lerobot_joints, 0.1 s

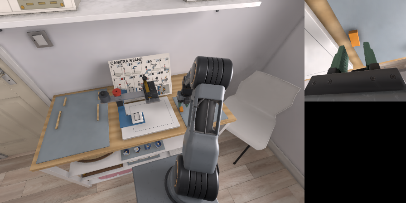R joints 24 39 103 0 39 -12, 480 -188 71, 0 1 -100, -22 -98 -1, 36. Torso joints 494. Base. Head -15 50. Camera 14 147 737, 62 -17 -77, -26 -97 0
{"j1.pos": 24.2, "j2.pos": 38.6, "j3.pos": 102.8, "j4.pos": 0.5, "j5.pos": 38.8, "j6.pos": -11.9, "grip.pos": 38, "t1.pos": 493.9, "forward.pos": 0.0, "left.pos": 0.0, "turn_left.pos": 0.0, "pan.pos": -14.9, "tilt.pos": 49.9}

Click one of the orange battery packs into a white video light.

{"j1.pos": 24.1, "j2.pos": 41.9, "j3.pos": 102.0, "j4.pos": 0.5, "j5.pos": 36.4, "j6.pos": -11.6, "grip.pos": 41, "t1.pos": 493.9, "forward.pos": 0.0, "left.pos": 0.0, "turn_left.pos": 0.0, "pan.pos": -14.9, "tilt.pos": 49.9}
